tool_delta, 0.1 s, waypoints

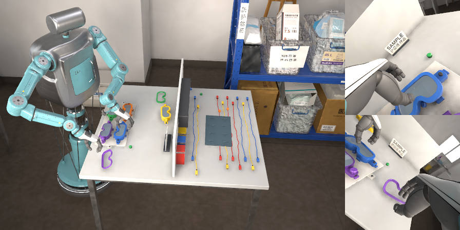R -448 1390 1522, 1 100 0, 100 -1 -7, 27, tips 16 28 123, 21 68 125, 4 71 125. L -300 1420 1765, -5 100 1, -99 -5 9, 50, tips 16 -15 124, 21 -80 125, 4 -79 125. Base. Camera 1483, 0 60 80, 100 -1 0

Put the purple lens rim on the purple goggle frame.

R500500500500500500494t500502501i500496501m500495501 L500501501501500500501t499500500i500500500m500500500 B500500500
